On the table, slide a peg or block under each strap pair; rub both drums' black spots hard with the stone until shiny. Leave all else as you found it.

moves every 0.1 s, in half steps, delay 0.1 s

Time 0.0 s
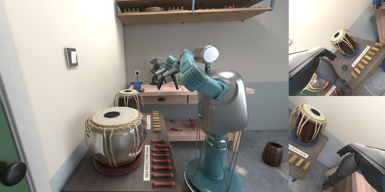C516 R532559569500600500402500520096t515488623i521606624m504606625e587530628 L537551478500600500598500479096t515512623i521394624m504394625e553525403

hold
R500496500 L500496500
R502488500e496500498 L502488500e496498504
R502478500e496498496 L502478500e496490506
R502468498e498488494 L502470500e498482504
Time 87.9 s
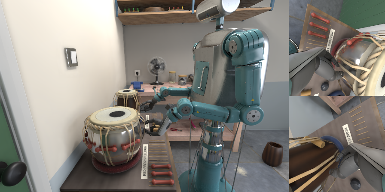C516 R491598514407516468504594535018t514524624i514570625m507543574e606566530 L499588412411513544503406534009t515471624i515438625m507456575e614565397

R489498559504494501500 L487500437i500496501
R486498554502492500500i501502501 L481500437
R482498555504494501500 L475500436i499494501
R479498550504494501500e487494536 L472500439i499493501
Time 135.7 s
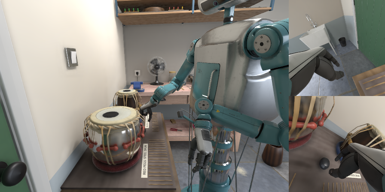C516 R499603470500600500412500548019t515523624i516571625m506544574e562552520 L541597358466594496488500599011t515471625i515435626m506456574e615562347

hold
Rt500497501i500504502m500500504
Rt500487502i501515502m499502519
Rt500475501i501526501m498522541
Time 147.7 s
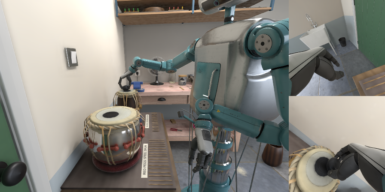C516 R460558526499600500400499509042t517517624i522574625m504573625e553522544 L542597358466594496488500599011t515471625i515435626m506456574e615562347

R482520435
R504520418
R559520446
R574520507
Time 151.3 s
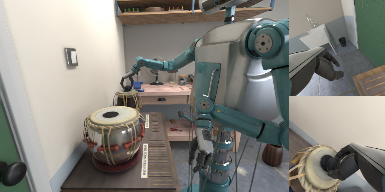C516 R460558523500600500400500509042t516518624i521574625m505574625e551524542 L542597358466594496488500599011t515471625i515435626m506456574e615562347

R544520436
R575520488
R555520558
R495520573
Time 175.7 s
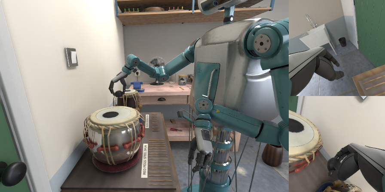C516 R457555461500600500402500479042t514518624i521574625m504574625e529534510 L541597358466594496488500599011t515471625i515435626m506456574e615562347

R494502388498488499500
R494506388499486502500
R494506388499486502500
R496508387499486502500
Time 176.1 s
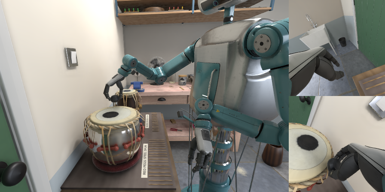C516 R455556437500600500405500470042t514518624i521574625m504574625e523533494 L541597358466594496488500599011t515471625i515435626m506456574e615562347

R496512389500484500500
R496518393500480500500
R496520417499480502500
R496524443499480502500
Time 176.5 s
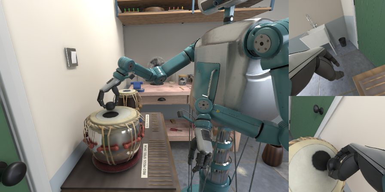C516 R454559415501600500409501458042t514518624i521574625m504574625e521530478 L541597358466594496488500599011t515471625i515435626m506456574e615562347

R497516473
hold
R503502499498498499500
hold
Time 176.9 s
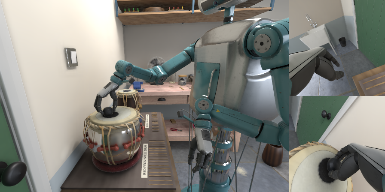C516 R454561410500600500412500452042t514518624i521574625m504574625e521529475 L541597358466594496488500599011t515471625i515435626m506456574e615562347

hold
R503506486
R509510461
R527512474
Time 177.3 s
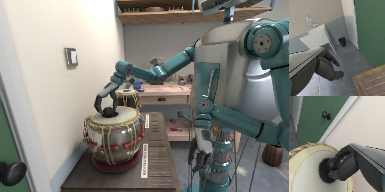C516 R454562409500600500412500452042t513518624i521574625m504574625e521529475 L541597358466594496488500599011t515471625i515435626m506456574e615562347

R552514526
R534514573i498473492m501484495
R477516588
R431518546
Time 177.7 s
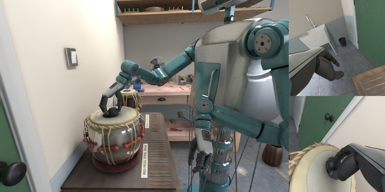C516 R460562413499600499413499451042t514518624i521575625m504574625e523534482 L542597358466594496488500599011t515471625i515435626m506456574e615562347

R419518477
R466518433
R537518431
R580518477
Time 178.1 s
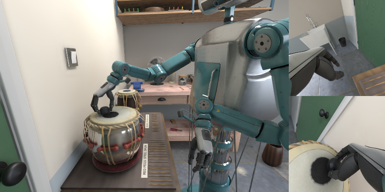C516 R449562410500600499413500452042t514517624i519574625m504574625e520527473 L542597358466594496488500599011t515471625i515435626m506456574e615562347

R582518542
R533518581
R461518579
R425518527
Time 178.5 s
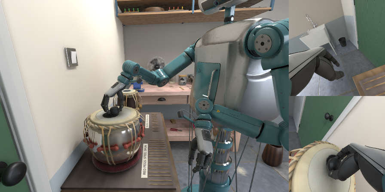C516 R461562415499600499413499451042t516518624i519574625m505574625e524534483 L542597358466594496488500599011t515471625i515435626m506456574e615562347

R437520458
R493518422t502542485i500474492m501486495
R561518436
R587518491
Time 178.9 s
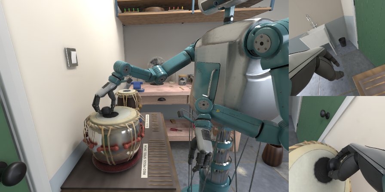C516 R453562408500600499413499452042t513518624i519574625m505575625e522531473 L541597358466594496488500599011t515471625i515435626m506456574e615562347

R569518561
R511518583
R441518559
R416518500
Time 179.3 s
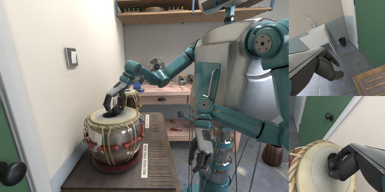C516 R462562415499600499413499451042t515518624i519574625m505574625e524535483 L542597358466594496488500599011t515471625i515435626m506456574e615562347

R445518438
R506518417
R569518439i501475494
R585516496
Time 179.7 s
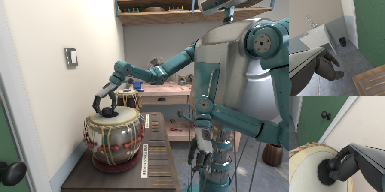C516 R455562405500600499413499452042t511518624i519574625m505575625e523532472 L541597358466594496488500599011t515471625i515435626m506456574e615562347

R557516563
R498518583i499473492
R434518560
R411518502
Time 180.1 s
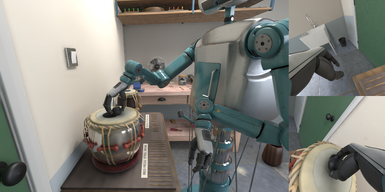C516 R462562413499600498413498451042t513518624i521575625m505575625e524535481 L542597358466594496488500599011t515471625i515435626m506456574e615562347

R433518440
R491518417
R556518434
R580518488t509541486
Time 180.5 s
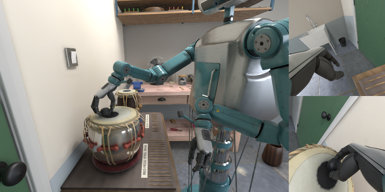C516 R453562403500600499413499452042t510518623i521574625m505575625e522530469 L541597358466594496488500599011t515471625i515435626m506456574e615562347

R567518554
R512518586
R448518579
R413520531
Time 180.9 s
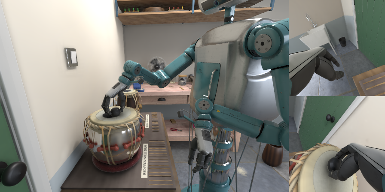C516 R463562409499600498413498451042t514518624i521574625m505575625e525536478 L542597358466594496488500599011t515471625i515435626m506456574e615562347

R415520465
R464520426
R533518425
R574518470
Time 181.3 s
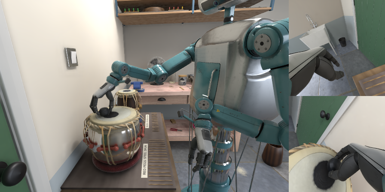C516 R450562404500600499412500452042t513518624i521574625m505575625e521528468 L541597358466594496488500599011t515471625i515435626m506456574e615562347

R580518537
R536518585t508542485
R471518592
R424520552
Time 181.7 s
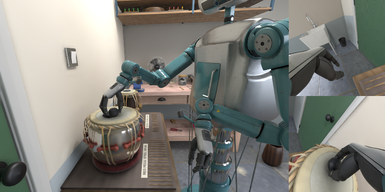C516 R461562411499600499413498451042t516517624i521574625m505574625e524535479 L542597358466594496488500599011t515471625i515435626m506456574e615562347

R411520487
R432520454t501542485m500487496
R465520467
hold
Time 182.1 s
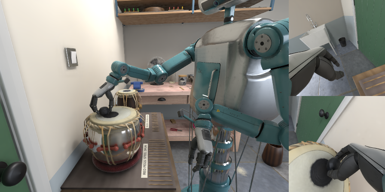C516 R446562409500600499413500451042t516517624i520574625m505573625e520525469 L542597358466594496488500599011t515471625i515435626m506456574e615562347

hold
hold
R504520495
R536520473
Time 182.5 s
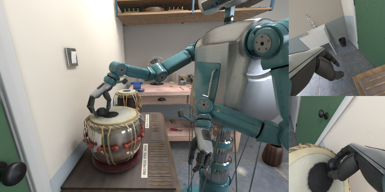C516 R446562408500600499413499451042t516517624i520574625m505573625e520525469 L542597358466594496488500599011t515471625i515435626m506456574e615562347

R572520457
R590518494
R578518554
R516520592
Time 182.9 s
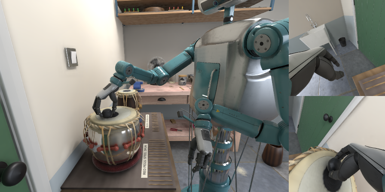C516 R459562405499600499413498451042t513518624i521574625m505575625e525535475 L542597358466594496488500599011t515471625i515435626m506456574e615562347

R455520588
R421520532
R424520469
R481520428
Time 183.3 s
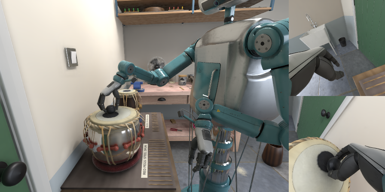C516 R453562416500600499413499451042t515517624i521574625m505574625e523533479 L542597358466594496488500599011t515471625i515435626m506456574e615562347

R543518427
R587518475
R590518534
R541518582
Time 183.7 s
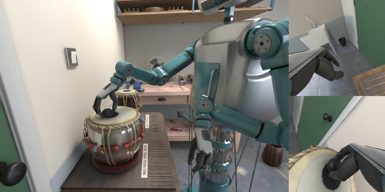C516 R457562405499600499413499451042t513518624i520574625m505575625e524533471 L541597358466594496488500599011t515471625i515435626m506456574e615562347

R480518591
R431518546
R418520485
R461520434
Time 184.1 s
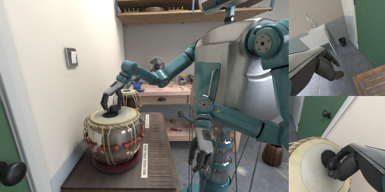C516 R457562418499600499413499451042t515517624i521574625m505574625e525536481 L542597358466594496488500599011t515471625i515435626m506456574e615562347

R520518415
R573518449
R595518504
R557518565
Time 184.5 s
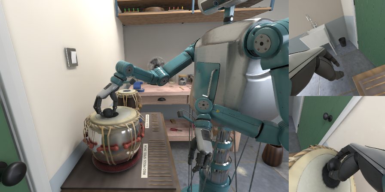C516 R457562405499600499413499451042t513518624i520574625m505575625e524533471 L541597358466594496488500599011t515471625i515435626m506456574e615562347

R500518590
R440518556t504541486m499485496
R413520498
R444520440
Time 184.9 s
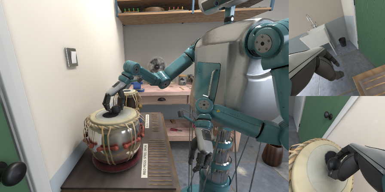C516 R457562416500600499413499451042t515517624i520574625m505574625e524534477 L542597358466594496488500599011t515471625i515435626m506456574e615562347

R501520415
R563518443
R591518497
R555518558
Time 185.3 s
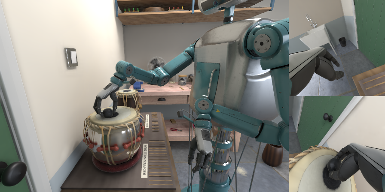C516 R460562403499600499413499451042t511518624i520574625m504575625e526536472 L541597358466594496488500599011t515471625i515435626m506456574e615562347

R492518587
R434520554
R410520493
R449520437
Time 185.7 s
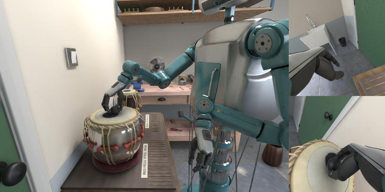C516 R459562414499600499413499451042t514517624i520574625m504574625e526537478 L542597358466594496488500599011t515471625i515435626m506456574e615562347

R509520416
R564518456
R582518521
R535518571
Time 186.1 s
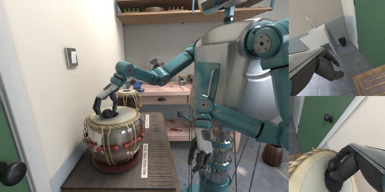C516 R460562402499600499413499451042t511518624i520574625m504574625e526536471 L541597358466594496488500599011t515471625i515435626m506456574e615562347

R468518582
R419520537
R412520477
R470520433
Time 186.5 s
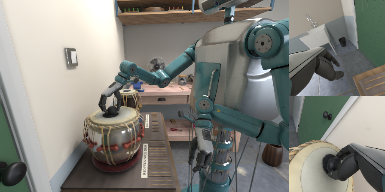C516 R453562412500600499413499451042t513517624i520573625m504573625e522531471 L542597358466594496488500599011t515471625i515435626m506456574e615562347

R534518427
R573518483
R571518549
R514518587
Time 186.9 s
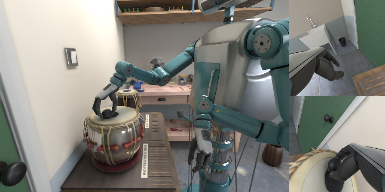C516 R459562403499600499413499451042t512518624i521574625m504574625e526536472 L541597358466594496488500599011t515471625i515435626m506456574e615562347

R451520582
R417520526
R416520468
R447520458
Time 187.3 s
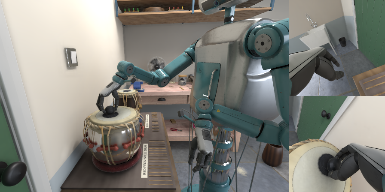C516 R453562414500600499413499451042t514517624i521574625m504573625e523533475 L542597358466594496488500599011t515471625i515435626m506456574e615562347

R479520481
hold
hold
hold
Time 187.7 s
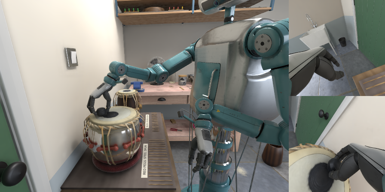C516 R446562408500600499413499451042t512517624i521573625m504574625e521526467 L542597358466594496488500599011t515471625i515435626m506456574e615562347

R518520488
R555520463
R582518476
R587518529
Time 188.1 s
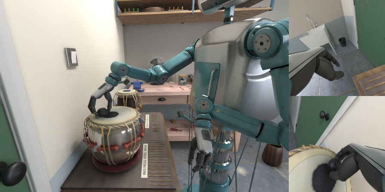C516 R452562404499600499413499451042t510518624i520574625m504575625e524532468 L541597358466594496488500599011t515471625i515435626m506456574e615562347

R543520577
R477520594
R432520553
R421520482
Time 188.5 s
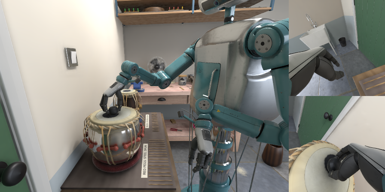C516 R456562416499600499413499451042t514517624i521574625m504574625e525535477 L542597358466594496488500599011t515471625i515435626m506456574e615562347

R465520435
R537518431
R580518475
R582518542
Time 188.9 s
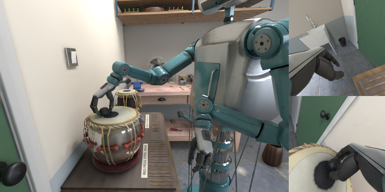C516 R454562405499600499413499451042t511518624i520574625m503574625e525534470 L541597358466594496488500599011t515471625i515435626m506456574e615562347

R533518581
R461520579
R425520527
R439520459
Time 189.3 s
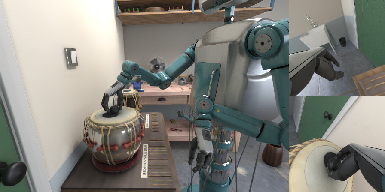C516 R458562416499600499413499451042t514517624i521574625m504574625e527538478 L542597358466594496488500599011t515471625i515435626m506456574e615562347

R495520425
R559520435
R585518490
R569518559
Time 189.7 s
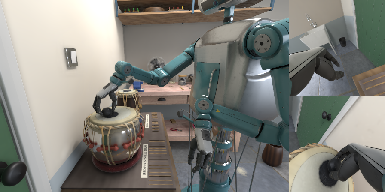C516 R458562405499600499413499451042t510518624i521574625m503574625e527537471 L541597358466594496488500599011t515471625i515435626m506456574e615562347

R511518583
R441518559
R418520501
R445520438
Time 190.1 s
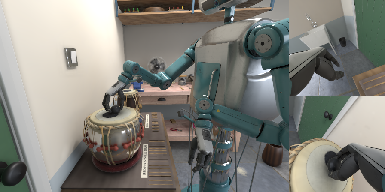C516 R456562416499600499413499451042t513517624i521574625m504574625e525535476 L542597358466594496488500599011t515471625i515435626m506456574e615562347

R506518417
R571518439
R587518497
R557518563
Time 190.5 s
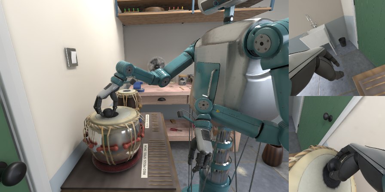C516 R458562404499600499413499452042t511518624i521574625m503574625e526534468 L541597358466594496488500599011t515471625i515435626m506456574e615562347

R498518583
R434520560
R411520502
R432520442
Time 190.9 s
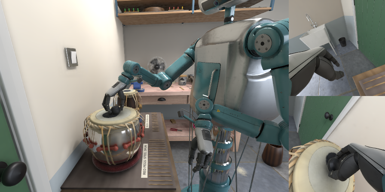C516 R457562415500600499413499451042t513517624i521574625m504573625e525535474 L542597358466594496488500599011t515471625i515435626m506456574e615562347

R491518417
R556518434
R580518486
R565518553
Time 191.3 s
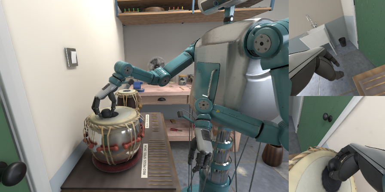C516 R458562401499600499413499451042t511518624i521574625m503574625e527536467 L541597358466594496488500599011t515471625i515435626m506456574e615562347

R512518586
R448518579
R414520529t504541486
R415520465
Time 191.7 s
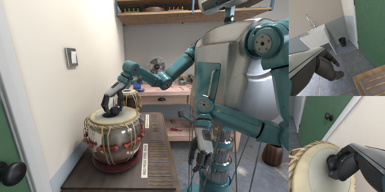C516 R457562414499600499413499451042t513517624i521574625m504573625e525535474 L542597358466594496488500599011t515471625i515435626m506456574e615562347

R463518428
R532518427
R574518470
R580518537
